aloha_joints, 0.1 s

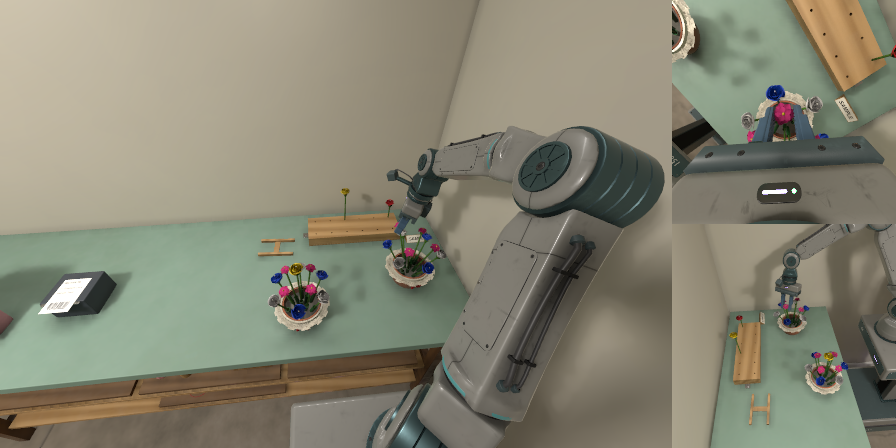R joints 48 31 41 100 -9 52 -67, 567 -107 207, 11 20 -97, 87 -50 0, 26. Torso joints 518. Base. Camera 7 142 736, 74 -7 -67, -10 -100 0
[0.841, 0.544, 0.723, 1.740, -0.157, 0.910, -1.164, 0.24, 0.518, 0.000, 0.000, 0.000]

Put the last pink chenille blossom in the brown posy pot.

[0.843, 0.560, 0.711, 1.771, -0.173, 0.863, -1.175, 0.19, 0.518, 0.000, 0.000, 0.000]
